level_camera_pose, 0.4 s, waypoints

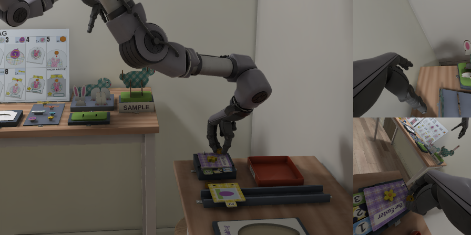R 124 559 1441, 1 100 0, -65 1 76, 12, tips 15 33 124, 22 61 125, 5 59 125, -12 42 56, -28 39 51. L -287 327 2130, 0 100 0, -73 0 -68, 96, tips 15 12 123, 26 -105 124, 5 -106 125, -16 -106 122, -40 -102 103. Base. Camera 609, 0 31 95, 100 0 0
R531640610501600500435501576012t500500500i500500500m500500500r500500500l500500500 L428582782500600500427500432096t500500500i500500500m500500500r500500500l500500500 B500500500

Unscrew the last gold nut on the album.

R531639610500600500410500543015t500499500i500501500m500501500l500499500
